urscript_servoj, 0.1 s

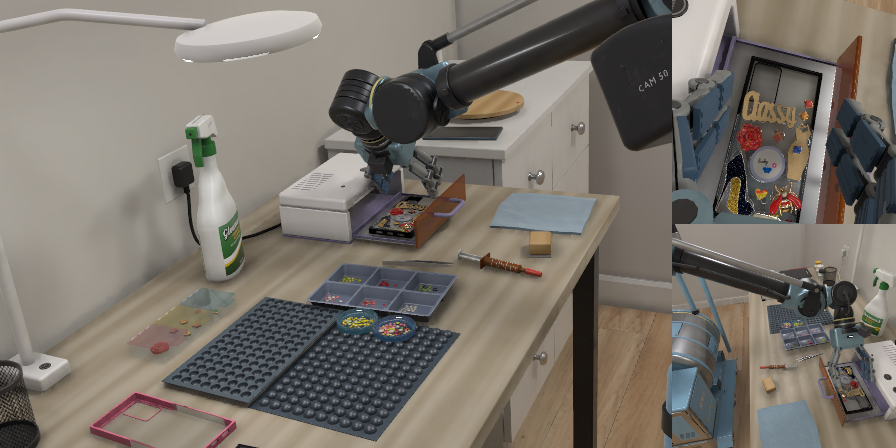R joints -84 40 114 -41 86 86, 499 817 76, 64 0 -77, 0 -100 0, 86. Camera -836 181 618, 79 47 -38, 47 -87 -11
servoj([-1.4746, 0.6900, 1.9913, -0.7074, 1.5076, 1.4936])
rq_move(73)

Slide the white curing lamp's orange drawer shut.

servoj([-1.4705, 0.6156, 1.9691, -0.7016, 1.4604, 1.4365])
rq_move(118)
